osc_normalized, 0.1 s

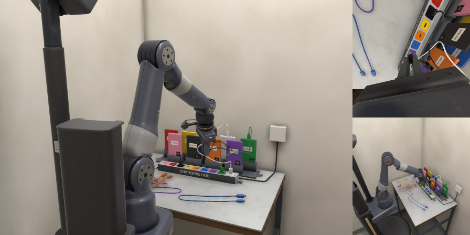R 494 -152 140, 31 3 -95, 81 52 28, 12. Base. Camera -804 -391 590, 94 27 -22, 27 -96 -1

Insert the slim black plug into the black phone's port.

[-0.020, 0.091, 0.081, -0.092, -0.107, 0.102, 1.00, 0.000, 0.000, 0.000]
